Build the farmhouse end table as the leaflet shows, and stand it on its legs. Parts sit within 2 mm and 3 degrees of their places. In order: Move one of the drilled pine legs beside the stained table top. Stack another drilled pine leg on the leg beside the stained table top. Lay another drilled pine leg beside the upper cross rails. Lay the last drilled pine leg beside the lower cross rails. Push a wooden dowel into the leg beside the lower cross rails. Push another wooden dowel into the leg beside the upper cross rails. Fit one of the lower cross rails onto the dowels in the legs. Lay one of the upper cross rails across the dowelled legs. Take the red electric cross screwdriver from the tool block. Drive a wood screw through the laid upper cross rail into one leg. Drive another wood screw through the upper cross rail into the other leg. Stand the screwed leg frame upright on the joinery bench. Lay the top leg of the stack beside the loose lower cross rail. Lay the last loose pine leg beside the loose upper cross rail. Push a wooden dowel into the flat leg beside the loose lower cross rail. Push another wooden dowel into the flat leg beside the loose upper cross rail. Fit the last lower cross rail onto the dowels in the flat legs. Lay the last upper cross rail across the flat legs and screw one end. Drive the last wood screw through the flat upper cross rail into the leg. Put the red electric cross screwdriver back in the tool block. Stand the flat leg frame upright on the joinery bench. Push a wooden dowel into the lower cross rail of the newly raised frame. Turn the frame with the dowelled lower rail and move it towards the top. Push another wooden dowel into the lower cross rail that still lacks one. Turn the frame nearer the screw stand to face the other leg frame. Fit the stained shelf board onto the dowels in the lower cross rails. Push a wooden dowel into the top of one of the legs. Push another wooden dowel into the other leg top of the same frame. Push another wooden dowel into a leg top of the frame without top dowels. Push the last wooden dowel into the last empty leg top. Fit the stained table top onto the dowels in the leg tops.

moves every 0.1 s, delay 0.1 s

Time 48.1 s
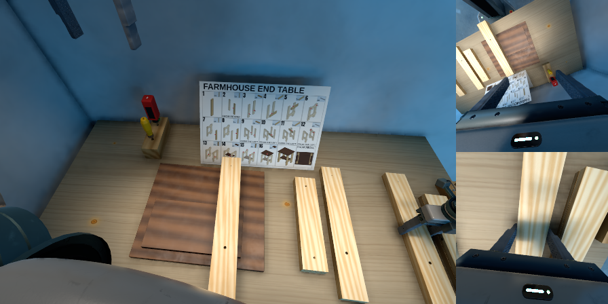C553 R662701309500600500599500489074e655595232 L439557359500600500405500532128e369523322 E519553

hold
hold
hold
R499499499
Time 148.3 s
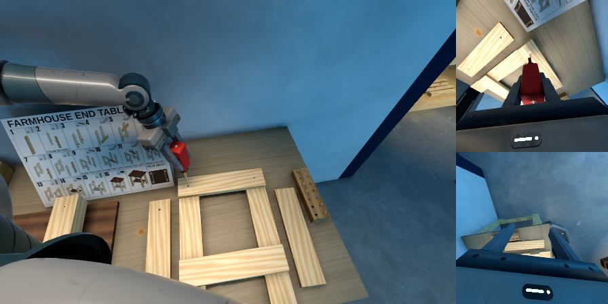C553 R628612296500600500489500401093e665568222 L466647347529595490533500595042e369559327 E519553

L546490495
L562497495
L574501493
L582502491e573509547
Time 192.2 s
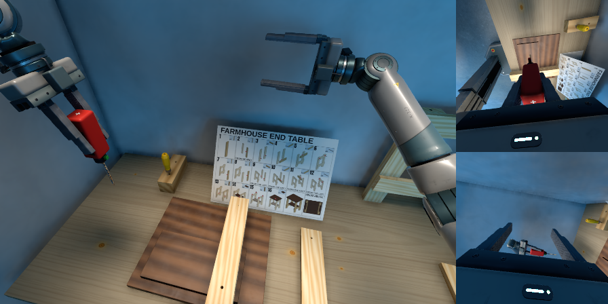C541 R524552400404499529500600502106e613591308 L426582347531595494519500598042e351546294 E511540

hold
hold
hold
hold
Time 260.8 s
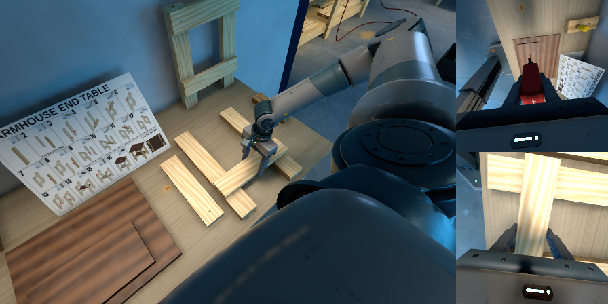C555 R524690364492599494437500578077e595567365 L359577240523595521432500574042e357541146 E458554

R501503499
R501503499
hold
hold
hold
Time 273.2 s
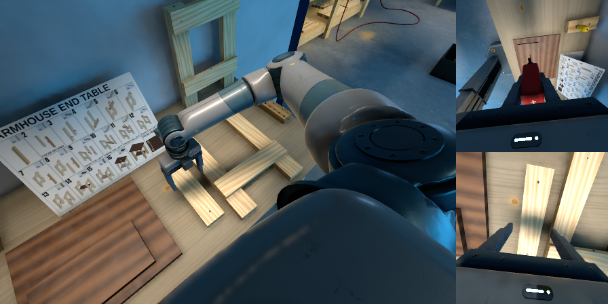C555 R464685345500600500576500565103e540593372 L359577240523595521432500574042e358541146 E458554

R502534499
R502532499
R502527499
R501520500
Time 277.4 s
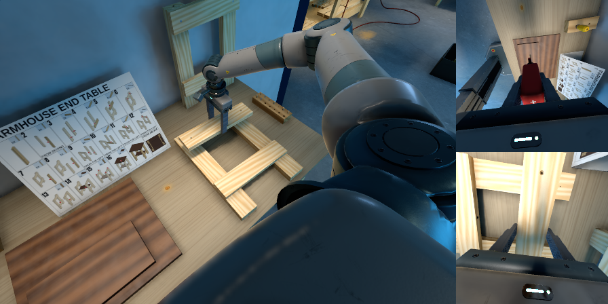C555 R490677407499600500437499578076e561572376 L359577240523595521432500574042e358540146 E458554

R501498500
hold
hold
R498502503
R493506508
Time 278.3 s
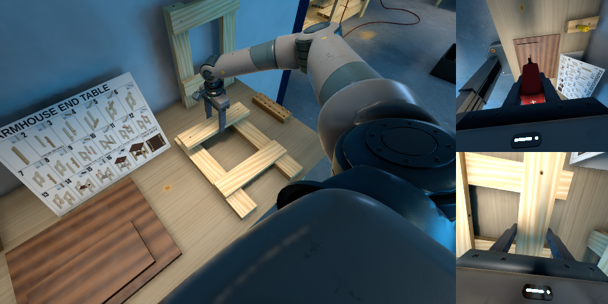C555 R485682413499600499436500577076e551577377 L359577240523595521432500573042e357540146 E458554

R480524524
R488521515
R494515508
R499511503
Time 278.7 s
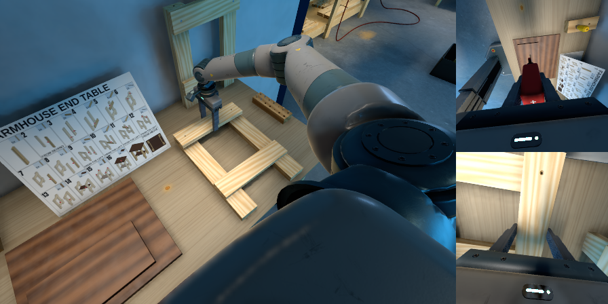C555 R479690420499600499436500577076e540583375 L359577240523595521432500574042e358540146 E458554

R500506501
hold
hold
hold
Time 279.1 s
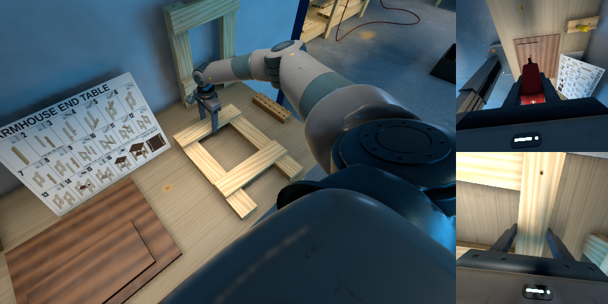C555 R479692421499600500436500577076e539584375 L359577240523595521432500574042e358540146 E458554

hold
R501499499500500500517
hold
hold
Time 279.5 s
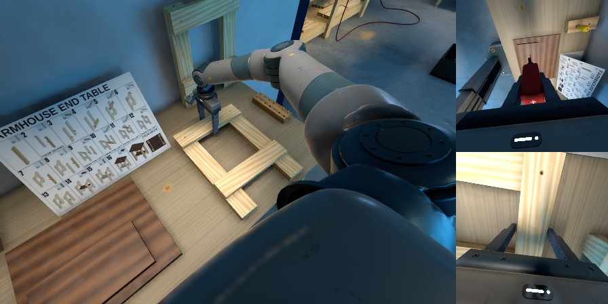C555 R478692421499600500436500577093e539584375 L359577240523595521432500574042e358541146 E458554

hold
R501496500
R502491500
R502481499
R502470498
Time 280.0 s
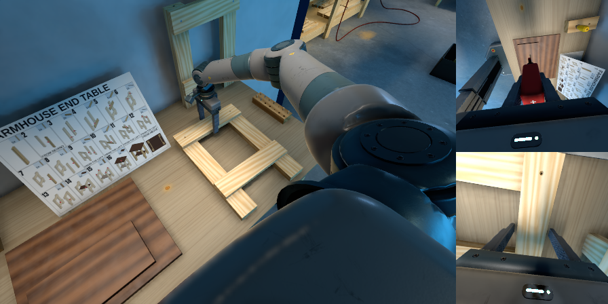C555 R479690421499600500436500577093e540583375 L359577240523595521432500574042e358541146 E458554

R502462496
R505459493
R507455488e522472506
R511450481e527469506
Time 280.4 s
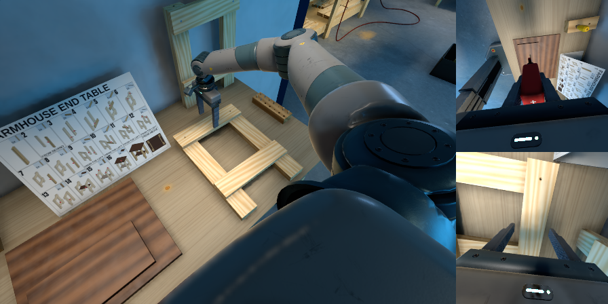C555 R479679420499600500436499577093e546576377 L359577240523595521432500574042e358541146 E458554

R514442475
R517434470
R519427467
R520424465
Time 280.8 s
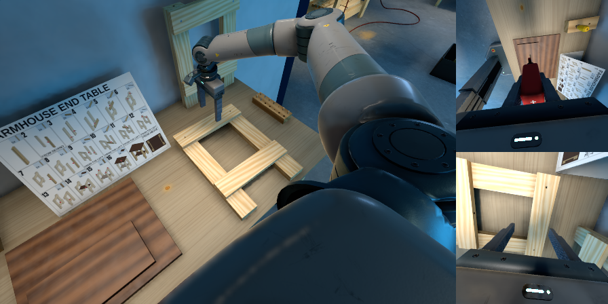C555 R484660412499600500436499577093e559565378 L359577240523595521432500574042e358541146 E458554

R520422465
R520422465
R520421465e531468494
R520421464
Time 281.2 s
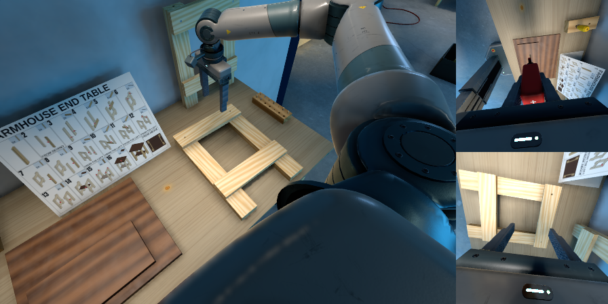C555 R489636401499600501436499577093e571555376 L359577240523595521432500574042e357541146 E458554

R520421464
R521421464
R521421464
R521421464
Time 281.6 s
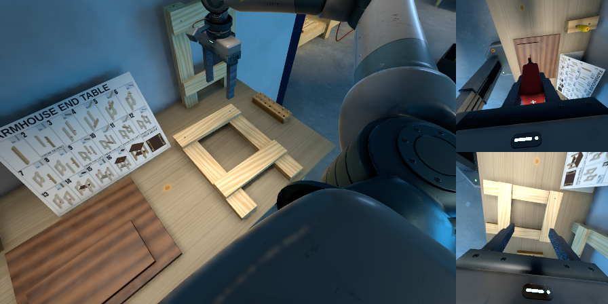C555 R495612391499600501436499577093e580547373 L359577240523595521432500574042e357540146 E458554

R520422464e512475493
R520422465e510472493
R519426467
R517433470
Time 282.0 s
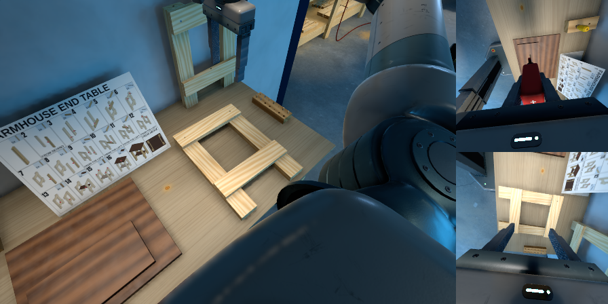C555 R501588380499600501436499577093e585539371 L359577240523595521432500574042e357540146 E458554

R514446475
R511460482
R507474488
hold
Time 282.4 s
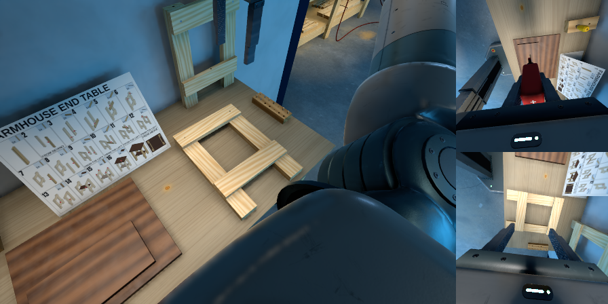C555 R504574374499600500436499577093e586534370 L359577240523595521432500574042e357541146 E458554

hold
R502497498
hold
hold
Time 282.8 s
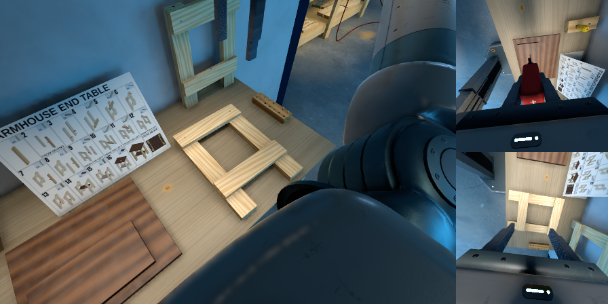C555 R505572373499600500436500577093e585534370 L359577240523595521432500574042e357541146 E458554

hold
B501498498
B504492493
B509482484
B514471475
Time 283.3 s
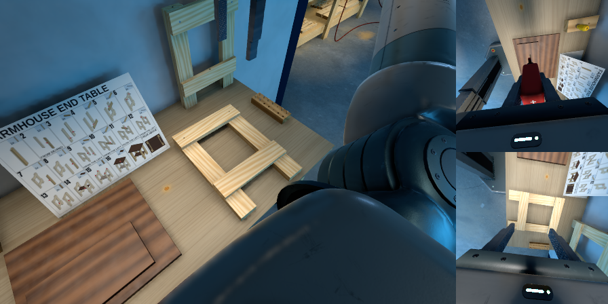C554 R505572373499600500436500577093e588534372 L359577240523595522432500573042e358541150 E458554

B518462466
B521454459
B524448453
B526442448
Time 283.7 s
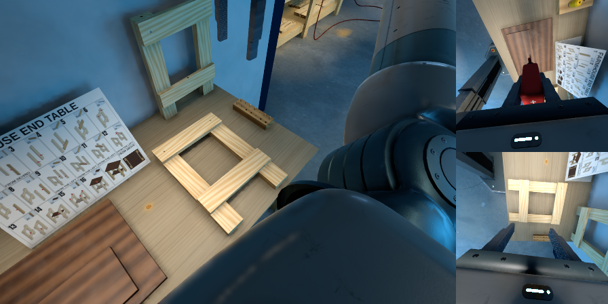C555 R505573374499600500436500577093e590534371 L359577241523595521432500574042e358540153 E458554

B527439445
B528437443
B528436442
B528436442
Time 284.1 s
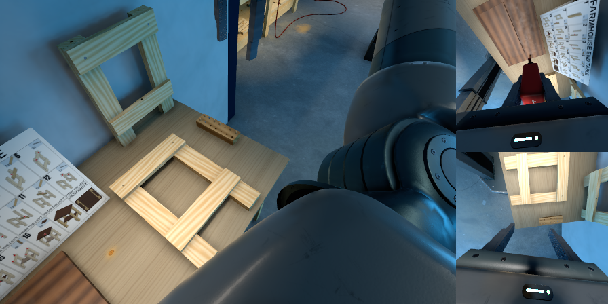C555 R505572373499600500436500577093e591534371 L359577240523595521432500574042e358541153 E458554

B527439445
B526444449
B523450455
B520458461
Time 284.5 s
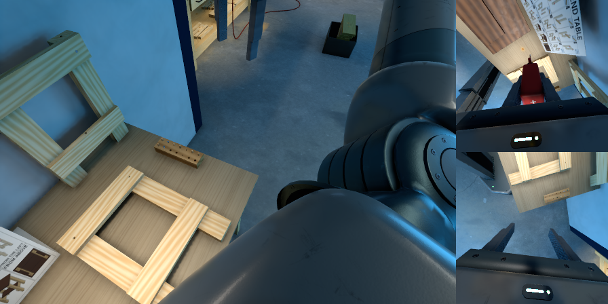C555 R505573373499600499436500577093e589534370 L359576239523595520432501574042e357540150 E458554

B516466468
B512475476
B507484486
hold
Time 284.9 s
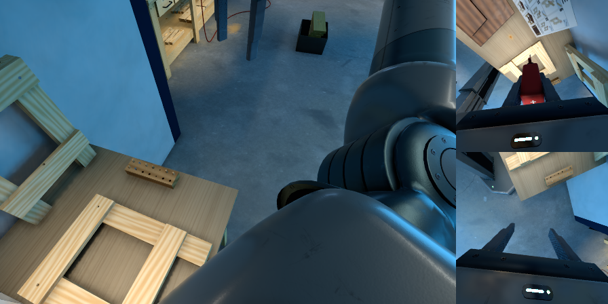C555 R505573372499600499436500577093e586534368 L359576239523595520432501574042e357540146 E458554

hold
hold
hold
hold
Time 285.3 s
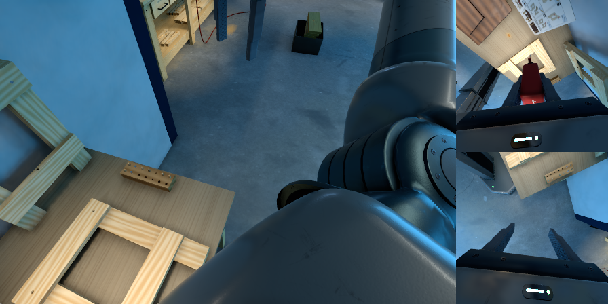C555 R505572373499600500436500577093e586534370 L359577240523595521432500573042e358541147 E458554

hold
hold
hold
hold
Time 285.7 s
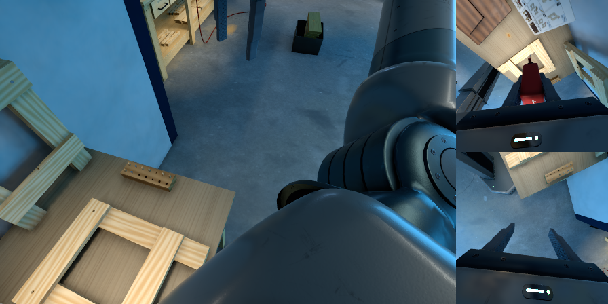C555 R505573373499600499436500577093e585534369 L359577240523595521432500574042e357540146 E458554

hold
hold
hold
hold
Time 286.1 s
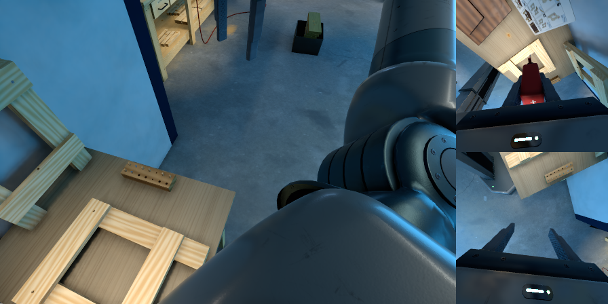C555 R505572373499600500436500577093e586534370 L359577240523595521432500573042e357541146 E458554

L503501504
L506505510
L511513523
L516520535
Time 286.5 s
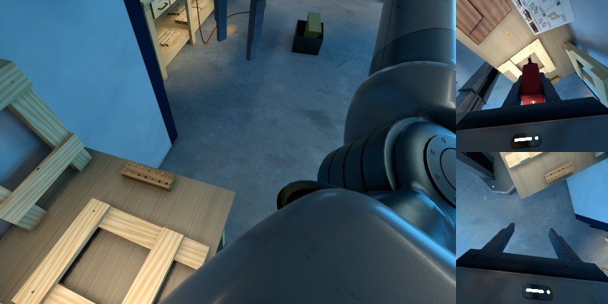C555 R505572373499600500436500577093e585534370 L360578242523595521432500574042e356541148 E458554

L522528550
L527534560
L530538566e482503560
L531540569e484502564
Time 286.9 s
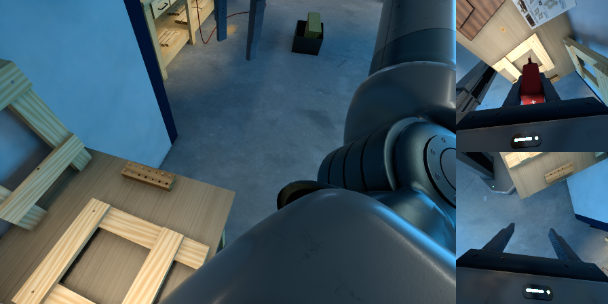C555 R505572373499600500436500577093e585534370 L366587257523595520432501574042e351541162 E458554

L531541570
L531541570
L531541571
L532541571
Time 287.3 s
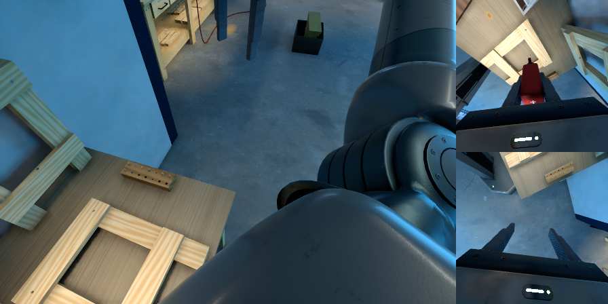C555 R505572373499600500436500577093e585534369 L375600278523595520432501574042e347543183 E458554

L531541571e500517577
L531541571e505518579
L531541571e509519577
L531542570e514520577
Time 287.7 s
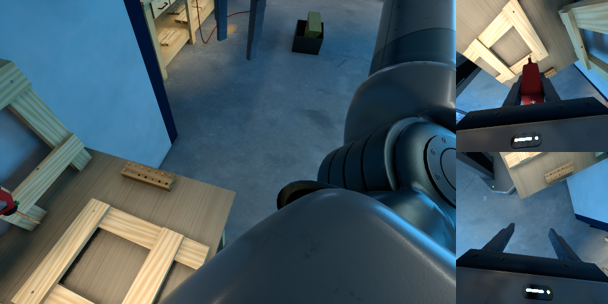C555 R505572373499600500436500577093e586534369 L384613300523595520432501574042e348548207 E458554

L531541570e519523577
L530541570e523525574
L530541571e528527573
L530541571e533526572
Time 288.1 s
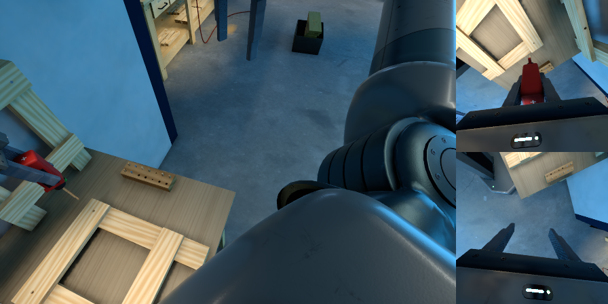C555 R505572373499600500436500577093e586534369 L393627322524595520432501574042e354555230 E458554

L530541571e539527573
L529540569e543527569
L526536563e544525563
L523531554
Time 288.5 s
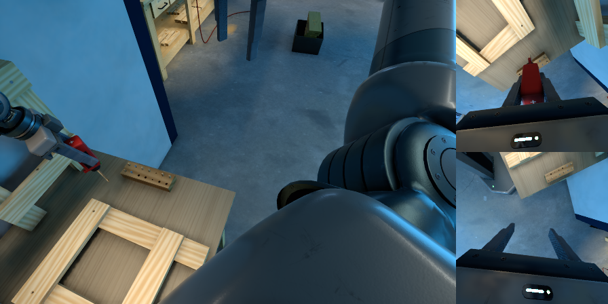C555 R505573373499600500436500577093e585534369 L403640344524595520432501574042e366564251 E458554

L517523541
L512515528
L506507516
hold
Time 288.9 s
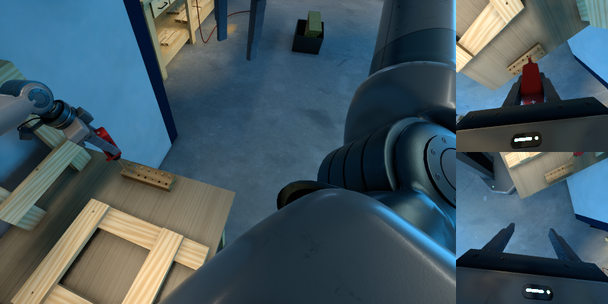C555 R505572372499600500436500577093e585534368 L408648357523595520432501574042e375568261 E458554

hold
hold
hold
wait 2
L499498497
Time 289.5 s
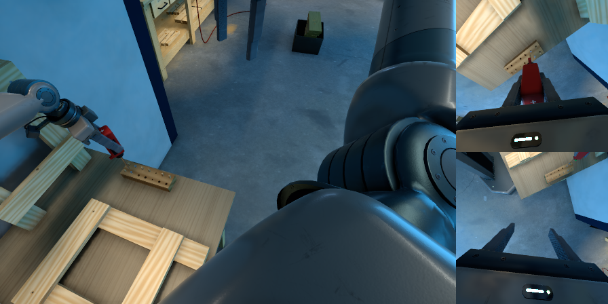C555 R505572372499600500436500577093e585534369 L408649359523595521432500574042e375568262 E458554

L498498497
hold
hold
hold
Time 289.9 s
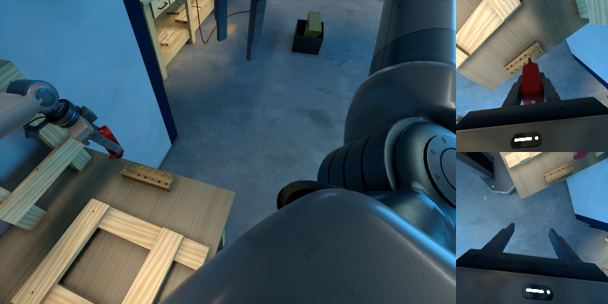C555 R505572372499600500436500577093e585534369 L408649358523595521432500574042e375569262 E458554

hold
L500502498
L499507499
L499513500
L499515501
L499514500
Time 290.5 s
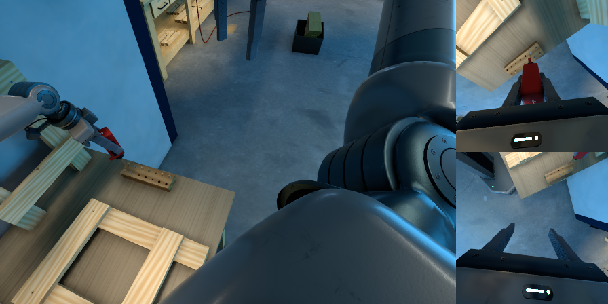C555 R505572372499600500436500577093e585534369 L408651359523595521432500574042e376571262 E458554

L499512499
L500509498
L500506498
hold
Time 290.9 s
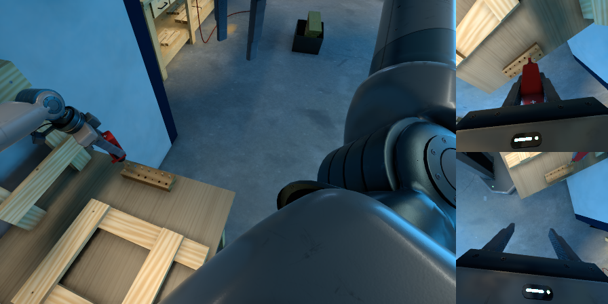C555 R505572372499600500436500577093e585534369 L408655359523595521432500574042e377573262 E458554

hold
L499503498500500500500
hold
hold
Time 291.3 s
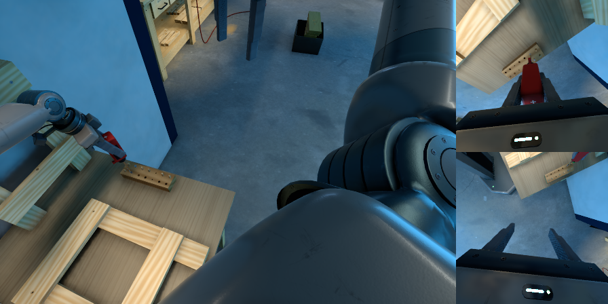C555 R505572373499600500436500577093e585534369 L407656359523595521432500574042e377574262 E458554

L500501498
hold
hold
hold
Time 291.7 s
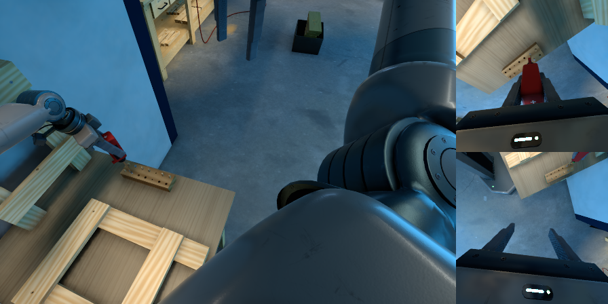C555 R505572373499600500436500577093e585534369 L407656359523595521432500574042e377574263 E458554

L500498498
L500496498
L500492498
L500488498
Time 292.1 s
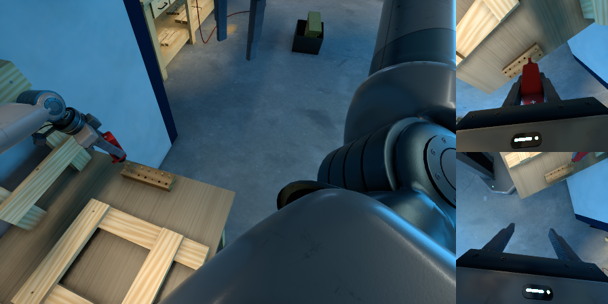C555 R505572373499600500436500577093e585534369 L407656359523595521432500574042e377573262 E458554

L500483499
L501480498e499488502
L501480498
L500482498
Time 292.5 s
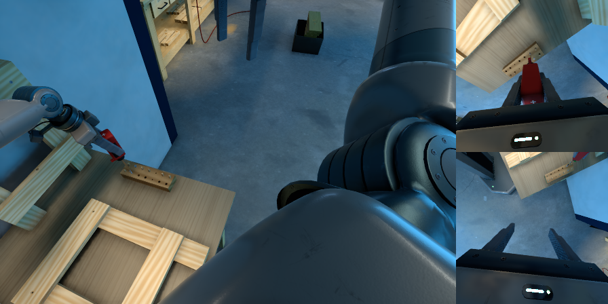C555 R505572372499600500436500577093e585534369 L408652359523595521432500574042e376570262 E458554

hold
hold
hold
hold
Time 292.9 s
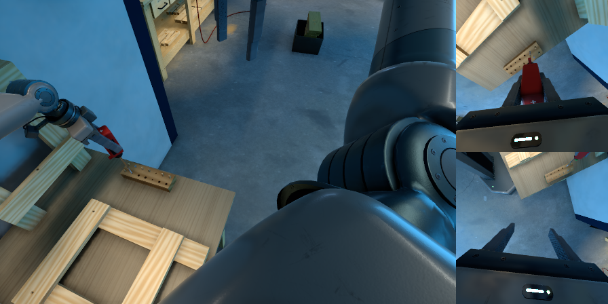C555 R505573372499600500436500577093e585534369 L408649359523595521432500574042e375569262 E458554

L500491498
L499485497
L497479491
L493477483
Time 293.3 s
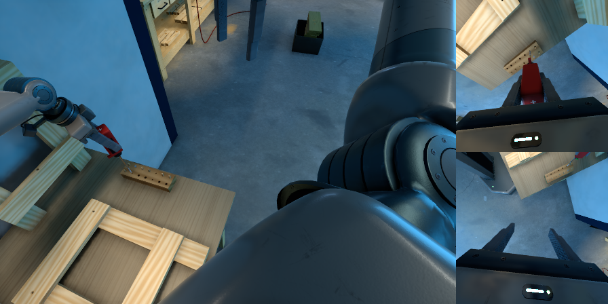C555 R505573372499600500436500577093e585534369 L407646358523595521432500574042e374567261 E458554

L487479470
L482481458e471488465
L476483443e464487452
L471483431e460486440
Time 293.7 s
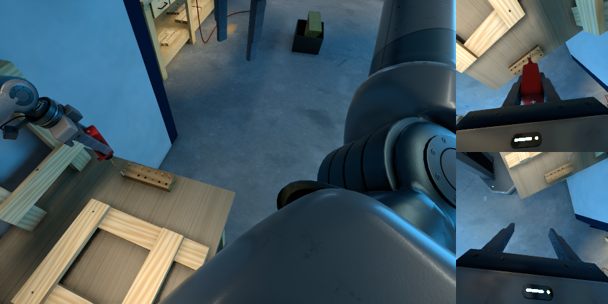C555 R505573372499600499436500577093e585534368 L403640348523595522432500573042e366563251 E458554

L468483422e460488431
L466483418e463489426
L466486416e467490421
L465489416e473493421
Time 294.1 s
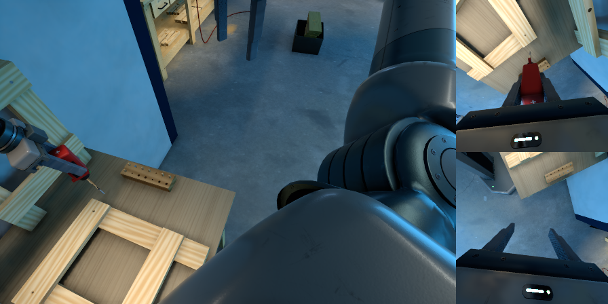C555 R505572373499600499436500577093e586534369 L393635325523595522432499573042e354559228 E458554

L465494416e478495419
L464498415e483497415
L464504415e489501417
L465508415e494501415
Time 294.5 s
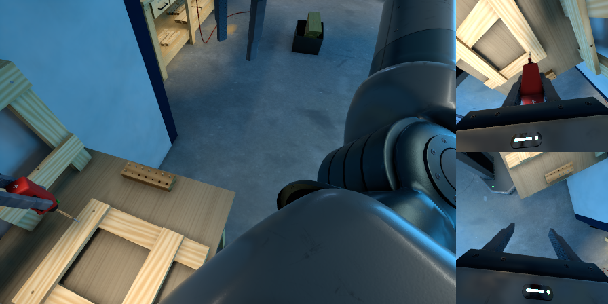C555 R505573373499600499436500577093e586534369 L382635299523595522432500573042e347558202 E458554

L465511416
L466513418
L469513425
L473511435
